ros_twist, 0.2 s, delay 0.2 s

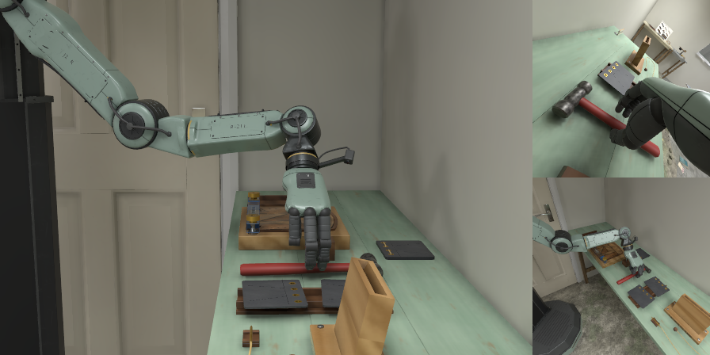R 682 332 857, 0 0 -100, 80 -60 0, 37, tips 20 28 148, 31 85 150, 8 85 150, -13 48 79. Base. Camera 1588 -480 1210, -78 60 -16, 61 79 0

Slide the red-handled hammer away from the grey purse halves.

twist: {linear: {x: 0.000, y: 0.002, z: -0.029}, angular: {x: 0.00, y: 0.00, z: 0.00}}
gripper: {position: 0.037}
thumb: {thumb_x: 0.000, thumb_y: 0.000, thumb_z: 0.000}
index: {index_x: 0.000, index_y: 0.000, index_z: 0.000}
middle: {middle_x: 0.000, middle_y: 0.000, middle_z: 0.000}
ring: {ring_x: 0.000, ring_y: 0.000, ring_z: 0.000}
cmd_vel: {linear: {x: 0.000, y: 0.000}, angular: {z: 0.00}}
